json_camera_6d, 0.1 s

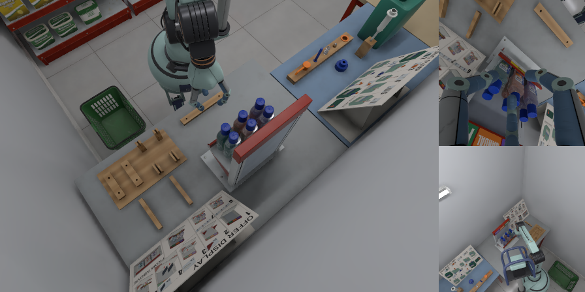R -31 -136 736, 5 48 88, 66 -68 33, 49, tips 0 -32 146, 28 16 147, -28 16 147. Base. Camera 975, 1 -35 -94
{"arm": {"position": [-0.031, -0.136, 0.736], "rotation": [-0.753, -0.558, 0.348, 0.656, -0.678, 0.332], "gripper": 0.049, "thumb": [0.000, -0.032, 0.146], "index": [0.028, 0.016, 0.147], "middle": [-0.028, 0.016, 0.147]}, "base": [0.000, 0.000, 0.000]}

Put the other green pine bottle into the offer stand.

{"arm": {"position": [-0.039, -0.144, 0.741], "rotation": [-0.754, -0.561, 0.342, 0.656, -0.678, 0.332], "gripper": 0.049, "thumb": [0.000, -0.032, 0.146], "index": [0.028, 0.016, 0.147], "middle": [-0.028, 0.017, 0.147]}, "base": [0.000, 0.000, 0.000]}
